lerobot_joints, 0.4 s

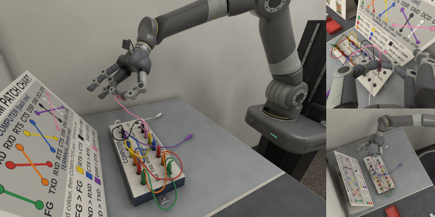R joints 2 27 -22 86 41 74 -28, 754 -35 998, 51 52 -68, 75 -66 5, 3, tips 0 -16 158, 30 96 176, 0 10 161, -30 96 176. Torso joints 570. Base. Camera 766 479 1213, -26 -85 -46, -96 29 1
{"j1.pos": 1.8, "j2.pos": 26.6, "j3.pos": -22.3, "j4.pos": 85.8, "j5.pos": 41.1, "j6.pos": 73.9, "j7.pos": -27.7, "grip.pos": 2, "thumb_x.pos": 0.0, "thumb_y.pos": -15.9, "thumb_z.pos": 157.8, "index_x.pos": 30.3, "index_y.pos": 95.7, "index_z.pos": 175.8, "middle_x.pos": 0.0, "middle_y.pos": 10.4, "middle_z.pos": 160.9, "ring_x.pos": -30.3, "ring_y.pos": 95.5, "ring_z.pos": 175.9, "t1.pos": 570.4, "forward.pos": 0.0, "left.pos": 0.0, "turn_left.pos": 0.0}

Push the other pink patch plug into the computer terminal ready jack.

{"j1.pos": 15.3, "j2.pos": 37.5, "j3.pos": -12.5, "j4.pos": 91.9, "j5.pos": 67.3, "j6.pos": 79.5, "j7.pos": -58.7, "grip.pos": 0, "thumb_x.pos": 0.0, "thumb_y.pos": -3.9, "thumb_z.pos": 149.9, "index_x.pos": 30.3, "index_y.pos": 95.3, "index_z.pos": 176.0, "middle_x.pos": 0.0, "middle_y.pos": -8.6, "middle_z.pos": 148.9, "ring_x.pos": -30.3, "ring_y.pos": 95.1, "ring_z.pos": 176.1, "t1.pos": 570.6, "forward.pos": -0.1, "left.pos": 0.0, "turn_left.pos": 0.0}
